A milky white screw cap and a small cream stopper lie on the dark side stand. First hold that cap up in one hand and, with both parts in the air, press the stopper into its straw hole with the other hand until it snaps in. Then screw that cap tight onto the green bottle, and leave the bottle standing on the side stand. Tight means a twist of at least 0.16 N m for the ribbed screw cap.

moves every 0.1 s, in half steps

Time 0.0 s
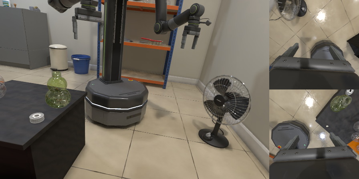C521 R444513438500600500422500438110e389470484 L586513495500600500421500438110e546484550

R499498501500500500460 L499500501500500500460
R495502488500500500460 L488504484493512505460
R490508467499502499460 L471514455482530514460
R483516436499504499500 L452522425471548523465
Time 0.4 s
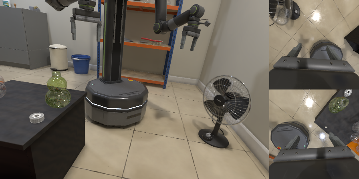C521 R443515433500600500421500439098e387468481 L582516488492599492413490451082e546484549

R474522409497506497460 L437528403463562529500
R469526391496508499474 L428526392456568533500
R467528384496508499500 L422520389449566532500
R466528383494508497500 L421510391443560530500
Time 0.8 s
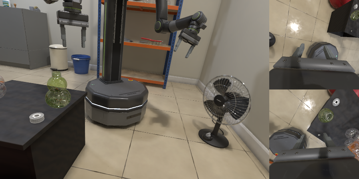C521 R436521408501600498418500443064e385462465 L566521464461587471408461506068e546483541

R464528381494508497500 L418498394439552529500
R464528381496508499500 L418486396435544527500
R466528383496508499500 L423480398433536526500
R469528388494506497500 L430474399430526523500
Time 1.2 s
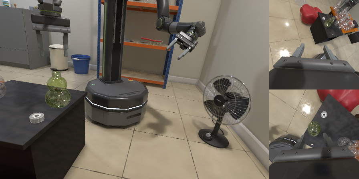C521 R429528382503600496414500449064e392460450 L548518441434558453426459553068e547479531

R471526395494506497500 L437468400429514519500
R474520412496506499500 L447468398430500515500
R480514433497504500500 L457470396433488512500
R486510453497502500500 L470478405441478506500
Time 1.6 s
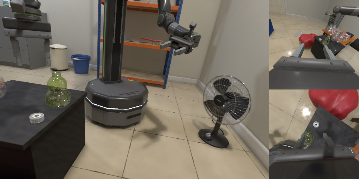C521 R423533364505600494412501452064e403458437 L537512418431521431428483567068e547474519

R491508468497502500500 L483490417452470500500
R496504483 L493498437466470496500
R498498496499500501500 L498500458479474497500
L500500476487484499500
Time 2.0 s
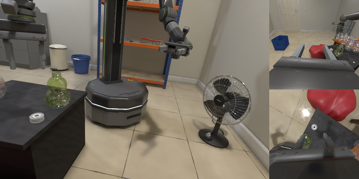C521 R422534360504600493412500453064e407457433 L536512405446504416416499554068e547468509

L501498493496492499500
R500498503
L499498504
hold
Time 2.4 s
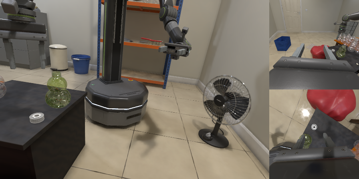C521 R422534360504600493412500453064e407457434 L536513405448504415415500552068e547467508

hold
hold
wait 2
R502494504
hold
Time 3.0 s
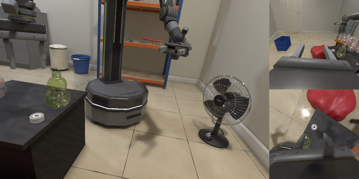C521 R423533361504600493412500453064e406457434 L536513404448504415415500552068e547466507

hold
hold
R500502503 L499500504e504500493
R500512503e504516498 L499512504e504510493
R500526503e504530498 L500526503e504526496
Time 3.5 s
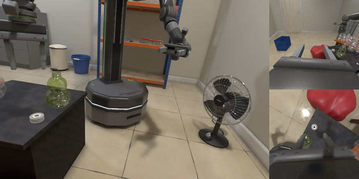C521 R423535361504600493412500453064e406458434 L536514405447504415415500553068e547467507

R500538503e506540497 L500538503e507530490
R500548503e512544495 L500546503e520510466
R501546501e512542495 L500546503e521506465
R501540501e507542495 L502538504e508530488
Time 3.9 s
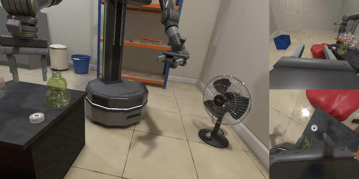C521 R422545361504600493412500453064e407467434 L536524404448504415415500552068e550472502

R500536503e506540497 L500536506e500540500
R500536503e506540497 L499534504e501536496
R499536501e506540497 L500534503e500538497
R501538501e506540497 L499538504e501536496
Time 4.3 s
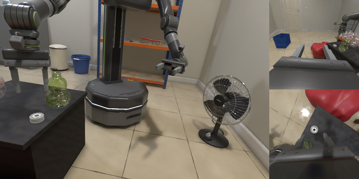C521 R422554361504600493412500453064e407476434 L536533404447504415415500553068e550481503

R500536503e506540497 L499536504e500542500
R501536501e506540497 L500534503e501538499
R499536501e506540497 L499534504e500540500
R500536503e506540497 L500534503e499542501
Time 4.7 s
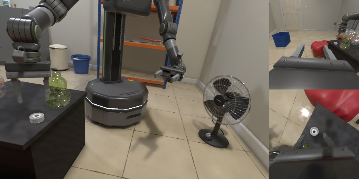C521 R422563361504600493412500453064e407485434 L536542404447504415415500553068e550490503

R500528503e499538499 L499528504e486564525
R500514500e497528497 L499514504e482558529
Le492524512
hold
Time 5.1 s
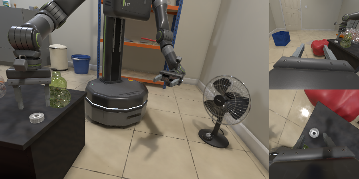C521 R422567361504600493412500453064e406491434 L536546404447504415415500553068e547500507

R500498503
hold
hold
R499528504
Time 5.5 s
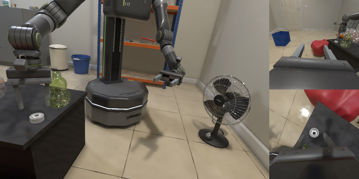C521 R422568361504600492412500452064e406491434 L536546405448504415415500553068e547500507

R499556507
R502558504
R500544500 L500496503
R501522501
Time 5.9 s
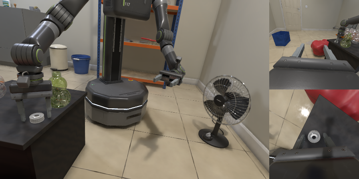C521 R422580361504600493412501453064e414493431 L536546404448504415415500552068e547500507

R500504503
hold
R500498503500500500460
R501498501500500500460
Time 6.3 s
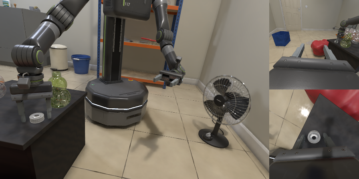C521 R422580361504600493412500452064e415493431 L536546405448504415415500553068e547500507

R501496501500500500460
hold
R500496503499500501460
R500498503499500501460
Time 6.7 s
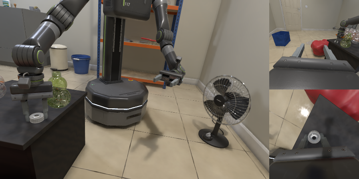C521 R422580361504600492412500452041e415493431 L536546405448504415415500553068e547500507

R500498503500500500490
R500498503500500500490
R500498503500500500490
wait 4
R507462504
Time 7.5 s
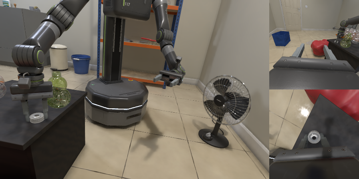C521 R422580361504600493412500452041e415493431 L536546405448504415415500553068e547500507

R522428509500498500500
R555416520499492499500
R586420530499488499500
R604426534501486499500
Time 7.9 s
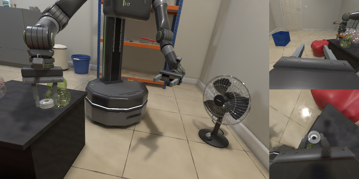C521 R433564365504600492415499448041e407494437 L536546405447504415415500553068e547500507

R609432537503484500500
R614440538500484500500
R617448538500484500500
R621460539501484499500
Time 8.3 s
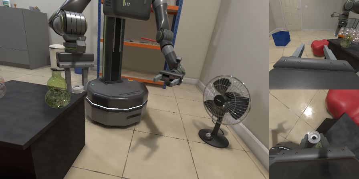C521 R458551373505600493421500438041e415499438 L536546405448504415415500553068e547500507

R624474539501482499500
R624486542500482500500
R624492542500484500500
R624494542500484500500
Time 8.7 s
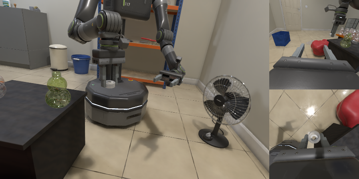C521 R485548382506600494430500429041e436505441 L536546405448504415415500552068e547500507

R624492542500482500500
R624490542500482500500
R622490541500482500500
R621490542499484499500
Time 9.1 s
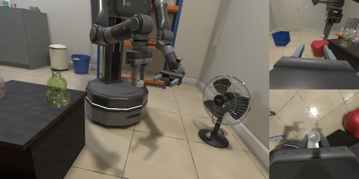C521 R512546391507600496440500420041e460506446 L536546405448504415415500552068e547500507

R616490545499486499500
R596494552499488499500
R572500557500492500500
R548504554
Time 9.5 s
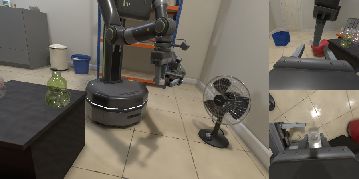C521 R533546402507600496447500415041e477504454 L536546405448504415415500552068e547500507

R531504544
R513504525
R503500508
hold
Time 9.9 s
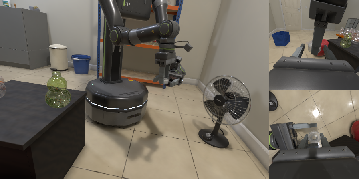C521 R538547407507600496448500415041e480505458 L536546405448504415415500553068e547500507

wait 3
R499500499
hold
hold
R499498501
hold
L499496504499500499460
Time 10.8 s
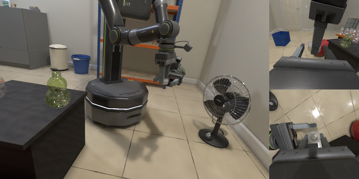C521 R537547407507600496448500415041e480505458 L536546405448504415415500553068e547500507

L499496504499500499460
L500496503500500500460
hold
hold
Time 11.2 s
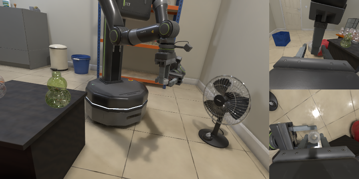C521 R537547407507600496448500415041e480505458 L536546405448504415415500553046e547500507

L499496504500500500460
L500496503500500500460
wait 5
R499498501500500500515
hold
hold
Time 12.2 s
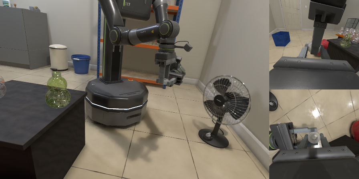C521 R537547407508600496447500415041e480505458 L536546405447504415415500553040e547500507

hold
hold
hold
hold
hold
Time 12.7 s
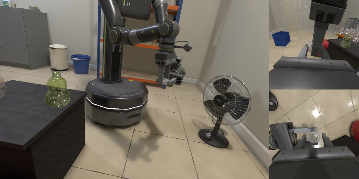C521 R537547407507600496447500415056e480505458 L536546404447504415415500553040e547500507

R497480503
R492448503
R461442505
R414464506500502500500
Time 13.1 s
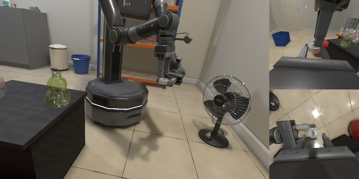C521 R534539407508600495448500415056e478505458 L536546405447504415415500553040e547500507

R380494510501516501500
R371514518501536501500
R371526523503550503474
R374532526503560503500
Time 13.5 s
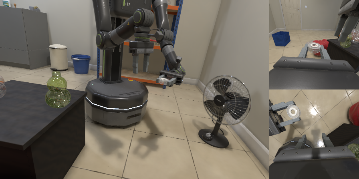C521 R507540411506600495429501429056e458514463 L536546405447504415415500553040e547500507

R374534526503564503500
R374534526503564503500
R374532526503564503500
R377532526503564503500
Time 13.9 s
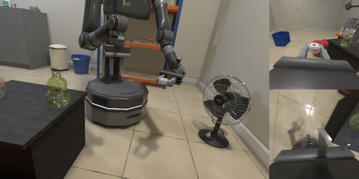C521 R479548416502600495404500471030e431517469 L536546405447504415415500553040e547500507

R377532526504566501500
R377532526503566500500
R377532526503564500500
R378532527503564500500
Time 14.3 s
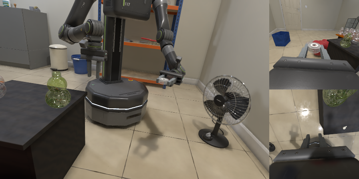C521 R452555421500600497402500520030e402510475 L536546405447504415415500553040e548499507

R378530527503564500500
R378530527501564499500
R384530524501562499500
R396528522503556497500
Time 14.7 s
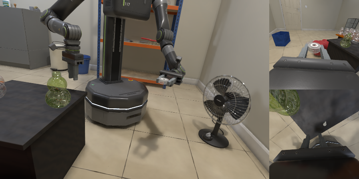C521 R426562427499600499423500563030e377493480 L536546405447504415415500553040e548499507

R423530517501542499500 L500498503
R455538511500522500500
R483532507500508500500
R497514503
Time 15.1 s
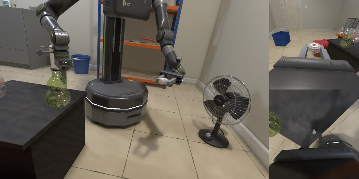C521 R414570429500600500437500578030e372488483 L536546405447504415415500553040e548499507

R500502500
hold
hold
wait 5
R503518503
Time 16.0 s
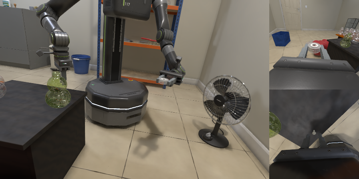C521 R414570429500600500437500578030e373488483 L536546405447504415415500553040e548499507

R504536504
R503534503
R499522501
R499512501
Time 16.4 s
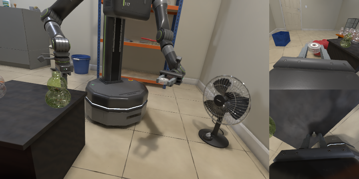C521 R415577429500600500437500578030e377493485 L536546405447504415415500553040e548499507

R500506500
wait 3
R501498501500500500470
hold
hold
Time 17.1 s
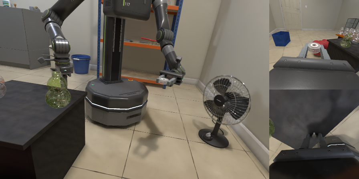C521 R415578429500600500437500578030e378494485 L536546405447504415415500553040e548499507

hold
hold
hold
hold
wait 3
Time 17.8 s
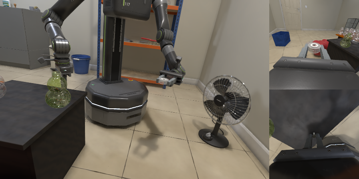C521 R415578429500600500437500578014e378494485 L536546405447504415415500553040e548499507

R510468498500496500500
R525440496500488500500
R555442487500474500500
R583458480500462500500
